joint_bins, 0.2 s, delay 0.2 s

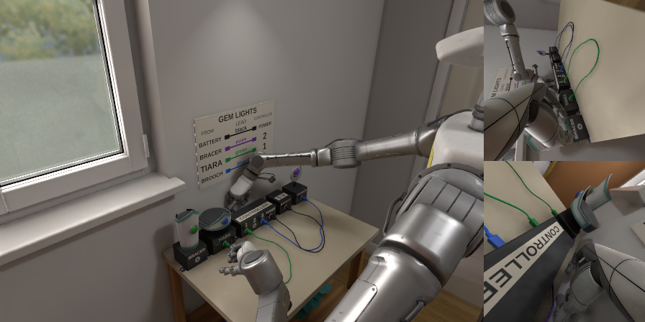R joints 58 23 -51 51 80 -54 -65, 796 -113 42, 25 -10 -96, 10 99 -7, 28, tips 15 20 122, 17 81 123, 7 47 80, -11 43 71. L joints 16 64 -58 125 -13 -31 5, 547 234 121, 77 17 -61, -21 98 0, 16, tips 15 -28 134, 16 -74 135, 7 -47 80, -11 -43 71. Torso joints 803. Base. Camera 68 752 777, 58 -71 -41, -78 -63 -1

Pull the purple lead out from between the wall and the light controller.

130 122 130 113 132 130 117 69 128 128 128 128 128 128 128 128 128 128 128 128 128 128 128 128 128 128 128 39 128 128 128 128 128 128 128 128 128 128 128 128 128 128 128 128
